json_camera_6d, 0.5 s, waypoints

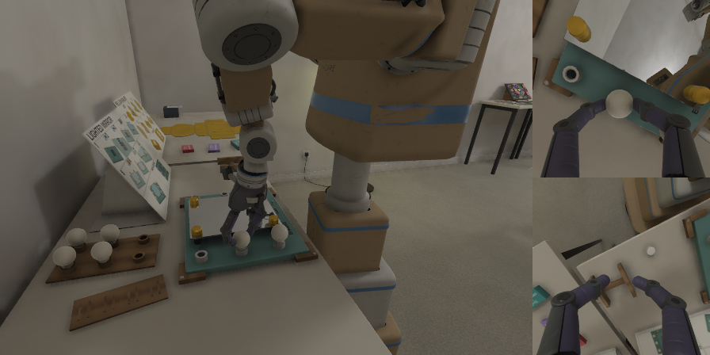R -43 -182 1076, -1 92 40, -23 38 -90, 31, tips 0 -24 146, 0 24 147. L -53 130 617, -16 84 52, 70 -27 66, 30, tips 0 21 145, 0 -25 145. Base. Camera 425, 1 -92 -39
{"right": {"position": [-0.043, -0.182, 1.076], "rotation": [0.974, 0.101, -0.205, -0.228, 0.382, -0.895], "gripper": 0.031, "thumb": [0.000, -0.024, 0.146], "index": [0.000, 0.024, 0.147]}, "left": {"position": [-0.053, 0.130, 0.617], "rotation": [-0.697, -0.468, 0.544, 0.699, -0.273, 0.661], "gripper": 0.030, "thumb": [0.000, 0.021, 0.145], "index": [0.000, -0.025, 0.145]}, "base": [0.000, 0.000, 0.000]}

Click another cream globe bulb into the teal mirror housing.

{"right": {"position": [-0.043, -0.183, 1.075], "rotation": [0.974, 0.101, -0.204, -0.227, 0.382, -0.896], "gripper": 0.031, "thumb": [0.000, -0.024, 0.146], "index": [0.000, 0.024, 0.147]}, "left": {"position": [-0.053, 0.123, 0.614], "rotation": [-0.705, -0.459, 0.541, 0.692, -0.279, 0.666], "gripper": 0.013, "thumb": [0.000, -0.001, 0.136], "index": [0.000, 0.009, 0.131]}, "base": [0.000, 0.000, -0.001]}
